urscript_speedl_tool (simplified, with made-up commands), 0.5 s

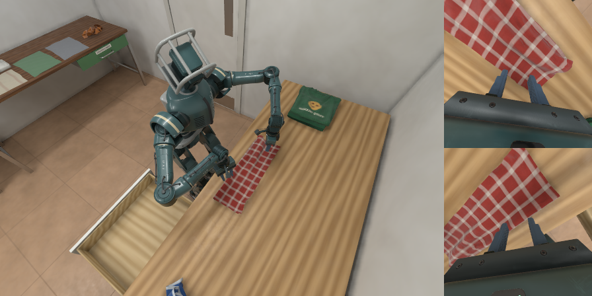R -5 984 501, 15 99 -9, -86 8 -51, 42. L 236 987 697, -7 100 -3, 12 4 99, 43. Base. Camera 1902, -3 82 57, 100 4 0

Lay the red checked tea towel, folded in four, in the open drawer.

right: speedl(in_tool([-0.012, -0.059, -0.007, -0.01, -0.02, -0.66]), a=5)
right: rq_move(151)
left: speedl(in_tool([-0.035, -0.077, -0.011, -0.11, 0.12, 0.65]), a=5)
left: rq_move(148)
set_base([0.000, 0.000, 0.000])
